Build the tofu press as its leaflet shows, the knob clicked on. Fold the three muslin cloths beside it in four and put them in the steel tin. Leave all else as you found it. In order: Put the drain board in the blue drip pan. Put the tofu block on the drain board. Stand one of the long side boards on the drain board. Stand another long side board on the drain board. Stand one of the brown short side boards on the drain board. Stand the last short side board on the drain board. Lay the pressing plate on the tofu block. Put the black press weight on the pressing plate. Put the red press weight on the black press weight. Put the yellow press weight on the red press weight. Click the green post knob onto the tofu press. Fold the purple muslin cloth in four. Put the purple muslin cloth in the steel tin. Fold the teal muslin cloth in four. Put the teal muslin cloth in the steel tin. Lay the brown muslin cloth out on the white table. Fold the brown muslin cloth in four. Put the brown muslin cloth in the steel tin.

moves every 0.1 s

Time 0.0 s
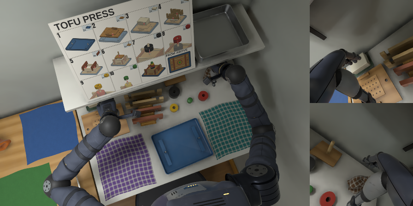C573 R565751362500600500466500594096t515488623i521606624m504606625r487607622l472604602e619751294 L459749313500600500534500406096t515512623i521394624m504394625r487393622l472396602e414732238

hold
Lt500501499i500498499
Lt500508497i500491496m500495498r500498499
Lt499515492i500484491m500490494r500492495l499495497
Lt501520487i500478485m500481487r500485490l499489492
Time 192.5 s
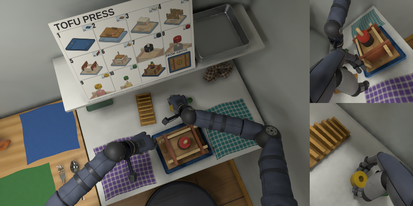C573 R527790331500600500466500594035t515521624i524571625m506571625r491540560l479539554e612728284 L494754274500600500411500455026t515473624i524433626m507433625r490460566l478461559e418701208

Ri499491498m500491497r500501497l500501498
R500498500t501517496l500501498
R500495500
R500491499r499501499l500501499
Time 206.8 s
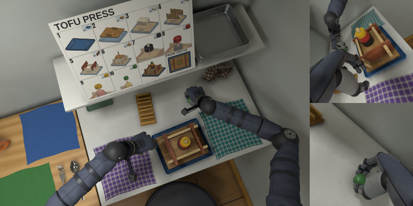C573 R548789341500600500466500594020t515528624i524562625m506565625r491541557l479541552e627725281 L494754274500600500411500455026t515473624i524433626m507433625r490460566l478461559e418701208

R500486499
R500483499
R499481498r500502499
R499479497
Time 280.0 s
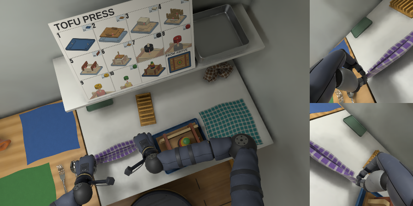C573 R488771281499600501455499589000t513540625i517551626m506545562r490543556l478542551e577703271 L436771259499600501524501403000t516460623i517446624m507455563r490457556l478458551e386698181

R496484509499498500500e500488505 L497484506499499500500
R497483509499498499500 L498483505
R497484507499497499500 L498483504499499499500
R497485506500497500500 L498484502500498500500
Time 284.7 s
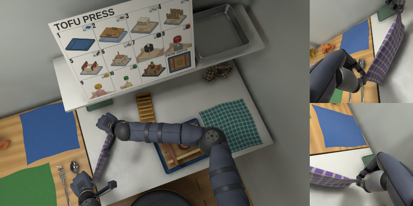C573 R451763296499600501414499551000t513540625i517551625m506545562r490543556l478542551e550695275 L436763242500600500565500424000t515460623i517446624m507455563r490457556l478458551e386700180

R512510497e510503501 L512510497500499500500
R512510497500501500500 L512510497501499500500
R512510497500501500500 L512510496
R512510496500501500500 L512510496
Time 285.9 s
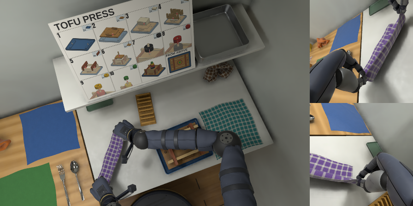C573 R467777292498600502416497554000t513540625i517551625m506545562r490543556l478542551e564702273 L452777238498600502568503427000t515460623i517446624m507455563r490457556l478458551e397713188

R512510496500501501500 L512510496
R512510496 L512510496
R512510497500501500500 L512510496500499500500
R512510497500501500500 L512510497
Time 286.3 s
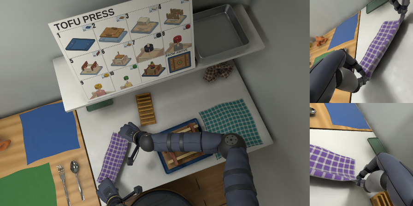C573 R472781291497600502417496555000t513540625i517551625m506545562r490543556l478542551e569705271 L457781236497600503569504428000t515460623i517446624m507455563r490457556l478458551e401718189

R511510496 L512510497500499500500
R512510496500501501500 L512510496e511508506
R512510497 L512509497501499500500
R512510497 L511509497501499501500
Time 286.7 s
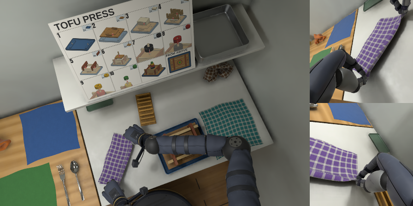C573 R477785289496600502417495556000t513540625i517551625m506545562r490543556l478542551e574708270 L462785235497600503570504429000t515460623i517446624m507455563r490457556l478458551e406722191

R510508497501501500500e507502497 L510508497
R508507497 L508507497
R507506498 L507506498
R506505499 L506505498
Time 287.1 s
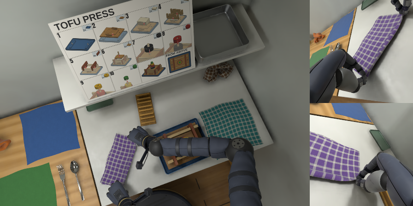C573 R480788288496600503418495557000t513540625i517551625m506545562r490543556l478542551e577709268 L466788234496600504570505429000t515460623i517446624m507455563r490457556l478458551e410725192

R504503500 L504503499500499500500
hold
hold
hold
L500500500
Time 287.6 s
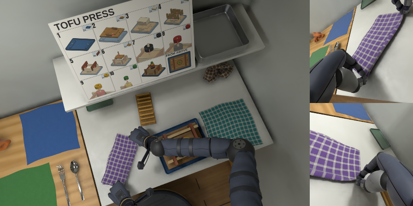C573 R482789288496600503418495557000t513540625i517551625m506545562r490543556l478542551e577709268 L467789234496600504571505430000t515460623i517446624m507455563r490457556l478458551e411726192

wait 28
Rt504513496i502489496m500500501r500500501l500500501 Lt501494498i501505498m500500501r500500501l500500501
Rt503502498i500500499m500499505r500498503 Lt501502500i500498500m500499504r500502503l500500503
Rt502492499i498511500m500499509r500497508l501498505 Lt501509501i499491501m500501508r500502506l501502507
Rt502488500i498514500m500501508r500498505l501498507 Lt500511502i498489502m499501509l500502504
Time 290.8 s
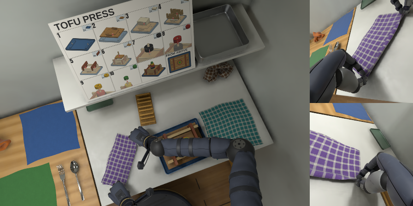C573 R482789288496600503418495557000t513539624i517552626m506544565r490542558l478541552e577709268 L467789234496600504571505430000t515461622i517445624m507455565r490459558l478459553e411726192

Rt502487500i498515499m500501504 Lt500510502l500501503
Rt500493500i499507500m500500502r500500502l500499504 Lm500501504r500500502l500500502
Rt500498500l500500502 Lt500502500m500500502r500500502
Rt500501500r500500502 Lm500500501r500500502
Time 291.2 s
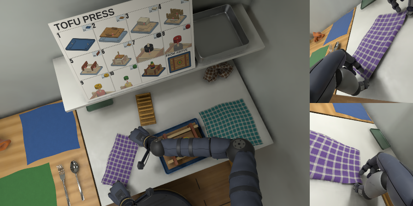C573 R482789288496600503418495557013t515527624i515566625m506544572r490540564l478539559e577709268 L467789234496600503571505430011t515472624i515435626m506457574r490460563l478460558e411726192

Ri500499500m500500501r500500502 Lr500500502l501500501
Rr500500502 Lr500500502
Rm500500501 Lr500500502
Rm500499501 Ll500501501
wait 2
R500497499t500496500i500504500 L500497500t500504500i500496499
R500494499 L500493500
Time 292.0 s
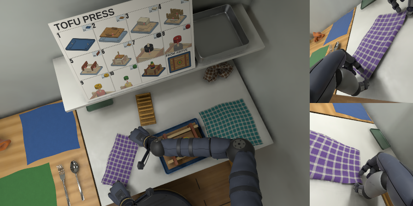C573 R482789288496600503418495557011t515528624i515566625m506543574r490540566l479539560e577709268 L467789234496600503571505430011t515472624i515435626m506456574r490460566l479461560e411726192

R500491500 L500489500i500496500
R500489500 L500486500
R500487500500501501500 L499485501500502500500
R500486499499502501500 L497485502500504500500e490490503
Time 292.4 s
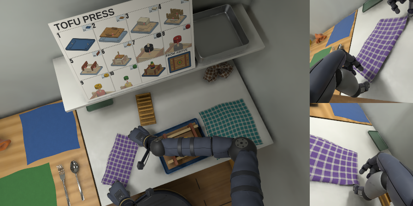C573 R482785288495600503418494557017t515525624i515569625m506543574r490540566l479539560e579707269 L467783234497600504570505429017t515475624i515431626m506456574r490460566l479461560e410724193

R500487497499504501500 L494488505501508498500e484484501
R499488495499507501500 L490491509501512497500
R499491492498510502500 L488494511501515497500
R499494489497512503500 L488495511501517497500
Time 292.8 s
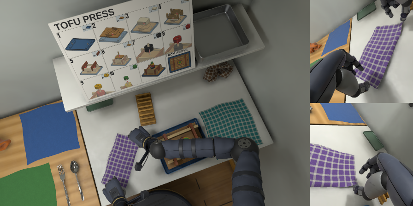C573 R481779286493600502425494565017t515525624i515569625m506543574r490540566l479539560e580708268 L464779237500600505558504418017t515475624i515431626m506456574r490460566l479461560e402716192

R500495489497514503500 L488496511501517496500
R499495489497514503500 L488496511501517496500
R499494489497514503500e498509496 L487495512501516496500e479475488
R499495488497514503500e497509496 L487495512502516496500e481475488
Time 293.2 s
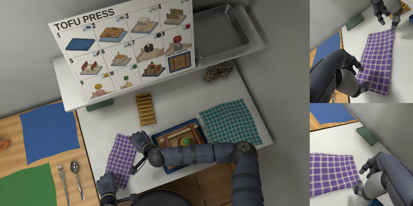C573 R481778281489599499438494578017t515524624i515569625m506543574r490540566l479539560e581712266 L459778242506600505538503408017t515475624i515431626m506456574r490460566l479461560e392707186

R498496488498514504500e497511494 L487495512502517496500
R498497488498514504500 L488496512501517496500
R497498487498514504500 L488497513501516496500
R496500487498514504500 L489498514501516496500
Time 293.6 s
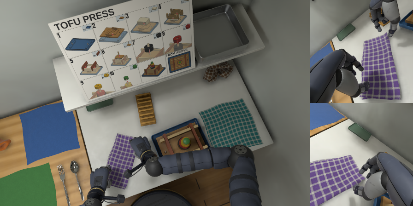C573 R480776276482598498459494591017t515524624i515569625m506543574r490540566l479539560e579718263 L453776248514599505512503401017t515475624i515431626m506456574r490460566l479461560e386697182

R495503486498513504500 L490499515501517496500
R494505486498513504500 L492502516500516495500
R493506486499513505500 L494504518499516494500
R492507486499513505500e487516489 L496506519499516494500
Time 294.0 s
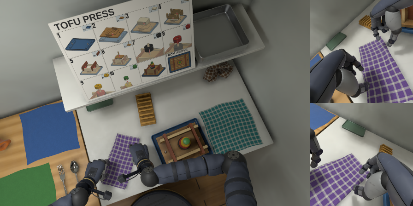C573 R478777270476597499475495597017t515524624i515569625m506543574r490540566l479539560e575725258 L450776253520598501490503401017t515475624i515431626m506456574r490460566l479461560e385690184

R493507486499512505500e487514489 L496507520499515494500
R493507487499511504500 L497508520499514494500
R494506489499510504500 L497506519499513495500
R495505490500509504500 L498505516499511496500
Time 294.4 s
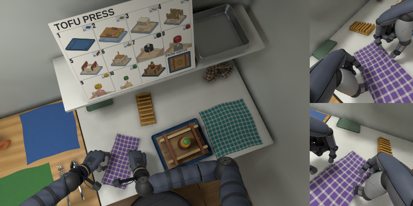C573 R474780264469595503495495600017t515524624i515569625m506543574r490540566l479539560e570731253 L449780262529596493466504406017t515475624i515431626m506456574r490460566l479461560e391679200

R496505492500507503500 L498504513499509496500
R496504493500505502500 L499504510499507497500e517495520
R497502495500504501500 L499503507500505498500
R498501496500503501500 L500503504500504499500
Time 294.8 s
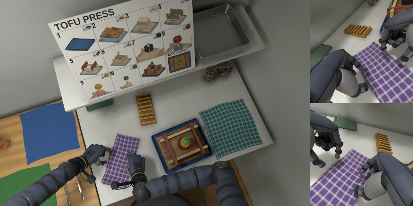C573 R472782262466594506503495600017t515524624i515569625m506543574r490540566l479539560e567735249 L448781267532594489457504410017t515475624i515431626m506456574r490460566l479461560e399675209

R499501498
hold
hold
hold
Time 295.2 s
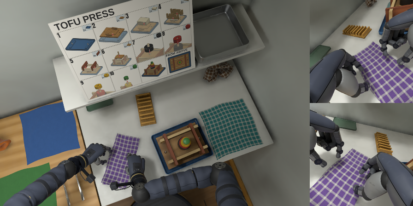C573 R472782261466594506505495600017t515524624i515569625m506543574r490540566l479539560e566735249 L448782268532594489455505411017t515475624i515431626m506456574r490460566l479461560e400675210

hold
R501502500 L501502500499499500500
R502505501 L502505500
R503508502499499501500 L503507500499498499500e498511497
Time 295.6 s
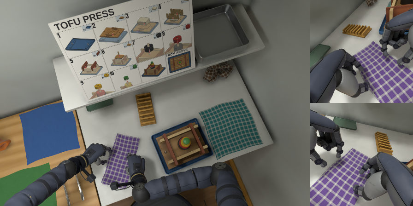C573 R472783261466594506505495600017t515524624i515569625m506543574r490540566l479539560e567735249 L449783268532594488455504411017t515475624i515431626m506456574r490460566l479461560e400676211

R504509502 L504508500
R504509501 L503509499500498500500
R503508501500499501500 L504509499499498500500
R502507501 L503508500
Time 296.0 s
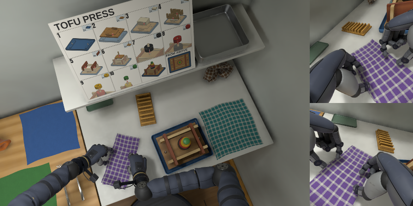C573 R474787262465593505504496600017t515524624i515569625m506543574r490540566l479539560e569735248 L450787267533593488458503409017t515475624i515431626m506456574r490460566l479461560e400681210

R502506501 L502506501500499500500
R502506501e500499502 L501505500
R501505500 L501505499500499500500
R500505500 L501505499
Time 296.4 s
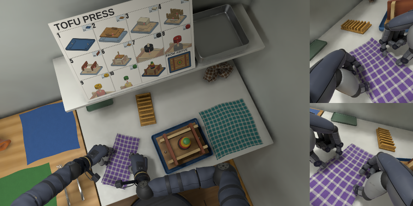C573 R474789262464593505504496600017t515524624i515569625m506543574r490540566l479539560e570735248 L451789267534593488459503409017t515475624i515431626m506456574r490460566l479461560e400683210

R500505500 L501505500
R501504500 L501504500
R501504500 L501504500
hold
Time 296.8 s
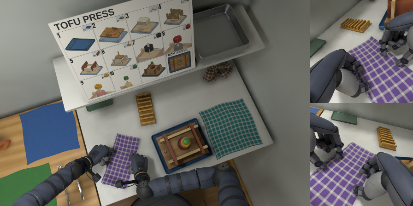C573 R474791262464593505503496600017t515524624i515569625m506543574r490540566l479539560e570736248 L451791267534593488460503409017t515475624i515431626m506456574r490460566l479461560e401685210

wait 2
Li500501500
R500503501t500504499i500496499r500500499l500500499 L500502500t500496500i501506499m500500499r500500499l500500499
Rt500508498i501491498m500500497r500500497l500500497 Lt500492499i501510498m500500497r500500497l501500498
Rt501512497i502488497l501500497 Lt500487497i501513496l501500497
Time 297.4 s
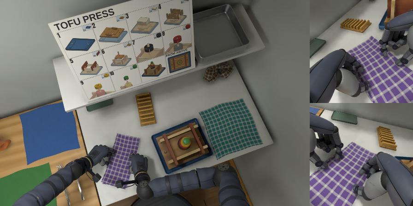C573 R474791262464593505503496600012t516527623i516566624m506543573r490540565l478539559e570736247 L451791267534593488460503409011t516472624i516436625m506456573r490460565l479461559e401685210

Rt500510498i501491498m500500497r500500497 Lt500489497i501510497m500500497r500500497
Rt500507499i501494499m500500497r500500497l501501498 Lt500492498i501507498m500500497r500500497l501500497
Rt500502500i500499500m500500497l501500498 Lt499507502i499492503m500500503r500500503l500500503
R500500499t499501501m500500497r500500497l500500498 Lt499504502i499495502m500500502r500500502l500500502
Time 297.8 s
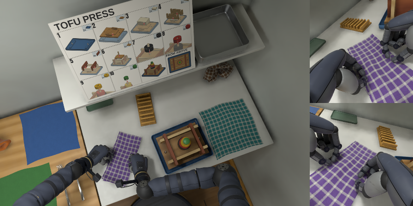C573 R474792262464593505504496600000t517537622i517557623m507543569r490540561l479540555e570736247 L451792267534593488460503409000t516463622i517444623m506456570r490460562l479461556e401685210

Rt499497502i499503502m500500497r500500497l500500498 Lt499507503i498492503m500500504r500500504l500500503
Rm500500497r500501498 Lt500499501i500502500m500500501r500500501
Rt499498501i499500501m500501498l500501499 Lt500493498i501508498m500500497r500499498l500499498
Rt499502500i500496499r499501499l500501499 Lt500490497i502512496r500500497l501500497
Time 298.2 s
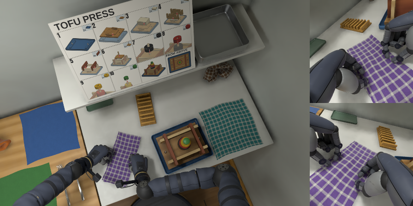C573 R474792262464593505504496600000t516537623i516559624m507544565r490541559l479540553e570736247 L451791267534593488460503409000t516464623i516441624m506456573r490460565l479461559e401685210

Rt500503499i501494498m500501499r499501498l500501499 Lt500491497r500500497l501500497
Rt500505499i501494498m500501498l500501498 Lm500500497r500500497l501500498
Rt500505499i501495499r500501498 Li500503499m500500497r500500497l500500498
Rt500505499i501495499r500501499 Lt499504503i499495503m500500505r500500504l499500504
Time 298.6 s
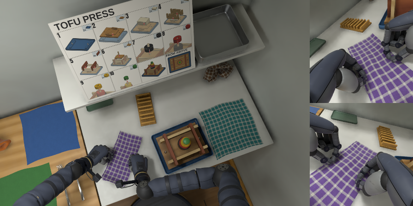C573 R474792262464593505504496600000t517541622i517553623m507545563r490542557l478542552e570736247 L451792267534593488460503409000t516459621i517447622m506456568r490460561l479461555e401686210

Rt500505499 Lt499503503
Rt500505498i501495498r500501499 Li499497502l500500504
R500499500i500495498 Lt499499501i500502501
R500497501t499506498 L500498499t499498501i500504501
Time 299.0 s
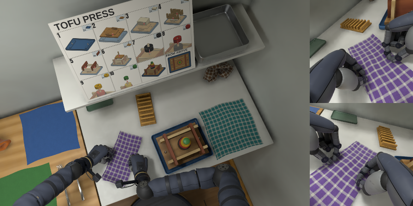C573 R474792262464593505504496600000t516541622i517552623m507545563r490543556l478542551e570736247 L451791268534593488460503409000t516459624i516443625m506456574r490460566l479461560e401685210

R500494501t500505498 L500495500t499507501i499496500
R500492503t500501500i500499500m500500502r500499502l500500501 L500493502t500514500i499491499
R501492505t499494501i499506501m500497504r500498507l501498505 L501493504t500504500i500499499
R502495507498500500500t499483502i498517502m500499509r500498506 L502495507499500500500t500507500i499494500
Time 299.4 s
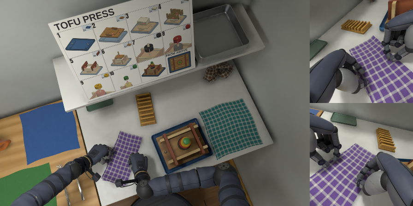C573 R475789263464593505504496600000t516540622i517554624m507544565r490541558l478541553e570735248 L451789268534593488460503409006t515468625i515439625m506456574r490460566l479461560e401683210

R502498508497500500500t499483502l501498506 L503497509498500501500t500509500i500491500
R501499506i499512501m499501506r500500502l500499504 L502499506
R500499502499500500500r500500502 Li500493500
Rr500500502l500500502
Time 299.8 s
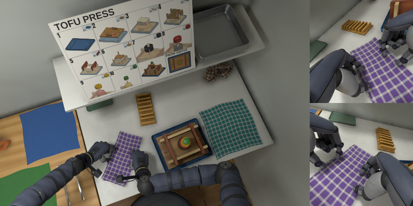C573 R475788266464593502504499600018t515524624i515570625m506544573r490541563l479539559e571734249 L452788271533593486459501409018t515476625i515430625m506456574r490460566l479461560e404681213

Rm500500501r500500502
Rr500500502
hold
L501500501
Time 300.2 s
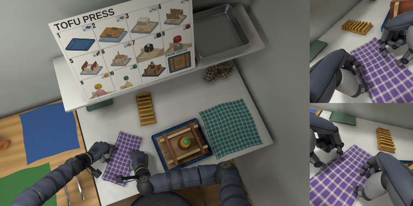C573 R475788265464593502504499600019t515523624i515571625m506544574r490540566l479539560e571734249 L452788271533593487460501409019t515477625i515430625m506456574r490460566l479461560e404681213

hold
hold
hold
R501502500 L501502500500501500500
